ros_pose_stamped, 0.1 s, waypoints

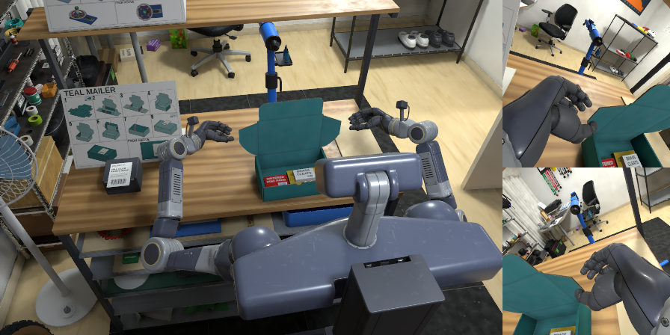R 593 -215 1074, 28 86 -42, 95 -30 0, 26, tips 15 26 124, 21 67 125, 4 67 125, -13 68 122, -28 70 109. L 614 215 1074, 9 -90 -42, -99 -10 0, 26, tips 15 -27 124, 21 -68 126, 4 -68 125, -13 -68 121, -27 -70 109. Base. Camera -402 283 1926, 70 -10 -71, -16 -99 -2
right_pose: {position: {x: 0.5931, y: -0.2150, z: 1.0744}, orientation: {x: -0.681, y: -0.498, z: -0.433, w: 0.317}}
right_gripper: {position: 0.0259}
right_thumb: {thumb_x: 0.0149, thumb_y: 0.0264, thumb_z: 0.1244}
right_index: {index_x: 0.0208, index_y: 0.0675, index_z: 0.1253}
right_middle: {middle_x: 0.0040, middle_y: 0.0671, middle_z: 0.1252}
right_ring: {ring_x: -0.0127, ring_y: 0.0676, ring_z: 0.1219}
right_little: {little_x: -0.0275, little_y: 0.0703, little_z: 0.1094}
left_pose: {position: {x: 0.6136, y: 0.2147, z: 1.0740}, orientation: {x: 0.627, y: -0.565, z: 0.398, w: 0.360}}
left_gripper: {position: 0.0259}
left_thumb: {thumb_x: 0.0149, thumb_y: -0.0268, thumb_z: 0.1241}
left_index: {index_x: 0.0209, index_y: -0.0676, index_z: 0.1255}
left_middle: {middle_x: 0.0042, middle_y: -0.0679, middle_z: 0.1249}
left_ring: {ring_x: -0.0128, ring_y: -0.0679, ring_z: 0.1213}
left_little: {little_x: -0.0275, little_y: -0.0699, little_z: 0.1090}
base: {forward: 0.0000, left: 0.0000, turn_left: 0.000}

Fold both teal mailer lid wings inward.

right_pose: {position: {x: 0.6067, y: -0.2022, z: 1.0718}, orientation: {x: -0.682, y: -0.497, z: -0.435, w: 0.313}}
right_gripper: {position: 0.0250}
right_thumb: {thumb_x: 0.0149, thumb_y: 0.0261, thumb_z: 0.1245}
right_index: {index_x: 0.0208, index_y: 0.0669, index_z: 0.1259}
right_middle: {middle_x: 0.0040, middle_y: 0.0666, middle_z: 0.1248}
right_ring: {ring_x: -0.0128, ring_y: 0.0676, ring_z: 0.1219}
right_little: {little_x: -0.0275, little_y: 0.0702, little_z: 0.1094}
left_pose: {position: {x: 0.6246, y: 0.2015, z: 1.0714}, orientation: {x: 0.626, y: -0.564, z: 0.400, w: 0.360}}
left_gripper: {position: 0.0257}
left_thumb: {thumb_x: 0.0150, thumb_y: -0.0266, thumb_z: 0.1241}
left_index: {index_x: 0.0210, index_y: -0.0669, index_z: 0.1250}
left_middle: {middle_x: 0.0044, middle_y: -0.0682, middle_z: 0.1249}
left_ring: {ring_x: -0.0120, ring_y: -0.0675, ring_z: 0.1213}
left_little: {little_x: -0.0270, little_y: -0.0701, little_z: 0.1090}
base: {forward: 0.0007, left: 0.0001, turn_left: 0.000}
